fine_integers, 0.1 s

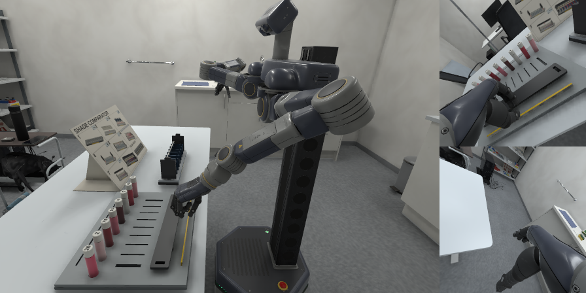R 222 -671 266, 0 0 -100, 77 -64 0, 96, tips 15 -12 123, 21 106 124, 4 106 125, -13 107 122, -28 104 102. L 362 361 75, 9 0 -100, -100 0 -9, 10, tips 15 -34 124, 23 -59 126, 6 -60 125, -10 -40 66, -21 -39 60. Base. Camera 288 955 550, -3 -92 -38, -100 2 4
22189,-67074,26566,28472,13255,33,9600,1497,-1204,12306,2111,10565,12424,395,10634,12532,-1254,10669,12162,-2814,10437,10222,36209,36128,7549,-21799,21743,-926,984,1501,-3440,12421,2344,-5887,12567,626,-5960,12527,-992,-4025,6579,-2150,-3888,5986,0,0,0

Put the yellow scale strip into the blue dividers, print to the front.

22198,-67073,26569,28473,13254,29,9600,1492,-1200,12307,2113,10562,12425,393,10631,12533,-1256,10666,12164,-2815,10434,10224,36031,37636,6285,-21812,21725,-932,947,1535,-3528,12435,2345,-5906,12573,625,-5891,12509,-1029,-4027,6577,-2125,-3939,5972,-14,16,2
